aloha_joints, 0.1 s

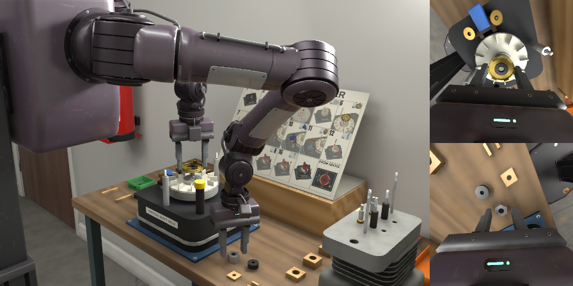R joints 82 44 -125 107 -52 -16 -92, 367 -203 33, -1 1 -100, -88 48 1, 42. L joints 100 10 -112 100 -68 6 58, 419 -3 189, 1 0 -100, 86 -51 0, 57. Torso joints 811. Base. Camera -332 -818 598, 68 66 -30, 70 -72 0
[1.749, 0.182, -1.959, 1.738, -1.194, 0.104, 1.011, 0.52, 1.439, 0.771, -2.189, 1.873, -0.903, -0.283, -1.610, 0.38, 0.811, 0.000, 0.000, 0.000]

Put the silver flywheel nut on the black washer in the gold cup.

[1.747, 0.181, -1.960, 1.740, -1.192, 0.101, 1.012, 0.44, 1.415, 0.773, -2.176, 1.859, -0.900, -0.292, -1.624, 0.38, 0.810, 0.000, 0.000, 0.000]
